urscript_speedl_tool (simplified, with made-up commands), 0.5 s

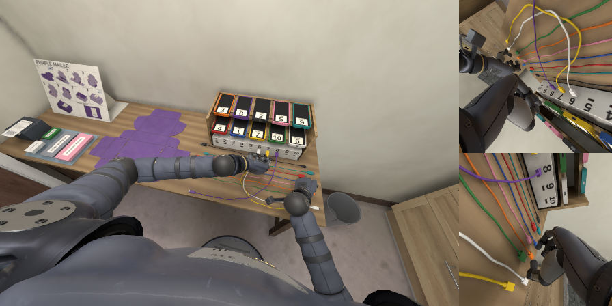R 331 636 233, 59 80 -7, 20 -6 98, 13, tips 17 27 107, 17 67 108, 6 43 74, -10 40 66, -21 39 60. L 138 534 362, 49 20 85, -67 -53 51, 0, tips 21 -44 80, 18 -48 125, 6 -44 75, -10 -40 66, -22 -39 60. Base. Head 14 55. Camera 667, 0 82 57, 100 0 0

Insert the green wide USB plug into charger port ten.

right: speedl(in_tool([0.039, -0.019, 0.043, -0.01, 0.02, -0.01]), a=5)
right: rq_move(230)
right: set_thumb([0.000, 0.003, -0.002])
right: set_index([0.001, -0.004, -0.001])
right: set_middle([0.000, 0.002, 0.001])
right: set_ring([0.000, 0.000, 0.000])
right: set_little([0.000, 0.000, 0.000])
left: speedl(in_tool([0.000, 0.000, 0.000, 0.00, 0.00, 0.00]), a=5)
left: rq_move(255)
left: set_thumb([0.000, 0.000, 0.000])
left: set_index([0.000, 0.000, 0.000])
left: set_middle([0.000, 0.000, 0.000])
left: set_ring([0.000, 0.000, 0.000])
left: set_little([0.000, 0.000, 0.000])
set_base([0.000, 0.000, 0.000])
set_head([0.00, 0.00])
